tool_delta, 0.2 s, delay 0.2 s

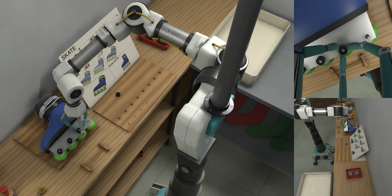R -236 1392 872, 0 100 0, 100 0 -4, 26, tips 0 -19 199, 17 10 199, -17 10 199. Base. Camera 1487, 3 80 60, 100 -4 0

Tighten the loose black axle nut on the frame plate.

R500500500501500374499t500500500i499499500m500500500 B500500500
